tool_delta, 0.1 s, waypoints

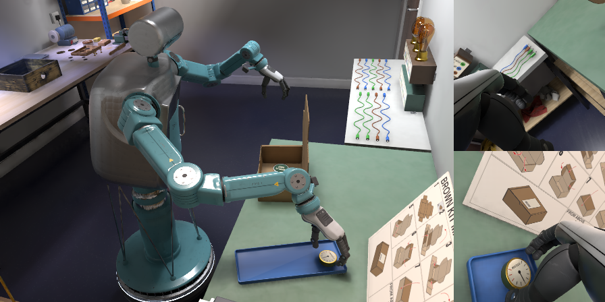R 211 784 721, 0 100 0, 68 0 -74, 63, tips 15 8 125, 21 86 126, 4 87 125. L 155 679 1531, 0 100 0, -95 0 30, 66, tips 15 -6 124, 21 -87 125, 4 -87 125. Base. Camera 1582, -4 52 85, 100 8 0

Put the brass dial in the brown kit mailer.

R500500511500500500490t500509500i500494500m500496500 L500500500500500500499t500500500i500500500m500500500 B500500500
